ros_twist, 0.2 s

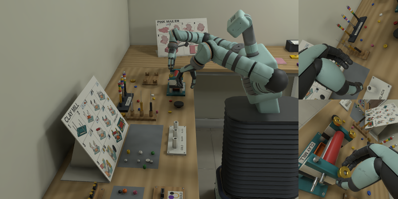R 536 -172 122, 0 0 -100, 26 96 0, 23, tips 13 21 104, 20 57 105, 6 57 105. L 452 360 228, 0 0 -100, -91 43 0, 40, tips 12 -13 104, 20 -66 105, 5 -66 105. Base. Camera 468 1680 783, 10 -90 -43, -99 -10 -2

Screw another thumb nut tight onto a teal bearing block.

right_twist: {linear: {x: 0.000, y: -0.002, z: 0.000}, angular: {x: 0.00, y: 0.00, z: 0.00}}
right_gripper: {position: 0.004}
right_thumb: {thumb_x: 0.012, thumb_y: 0.084, thumb_z: -0.035}
right_index: {index_x: -0.007, index_y: -0.054, index_z: -0.014}
right_middle: {middle_x: -0.001, middle_y: -0.047, middle_z: -0.016}
left_twist: {linear: {x: 0.001, y: -0.002, z: 0.000}, angular: {x: 0.00, y: 0.00, z: 0.00}}
left_gripper: {position: 0.040}
left_thumb: {thumb_x: 0.000, thumb_y: 0.000, thumb_z: 0.000}
left_index: {index_x: 0.000, index_y: 0.000, index_z: 0.000}
left_middle: {middle_x: 0.000, middle_y: 0.000, middle_z: 0.000}
cmd_vel: {linear: {x: 0.000, y: 0.000}, angular: {z: 0.00}}
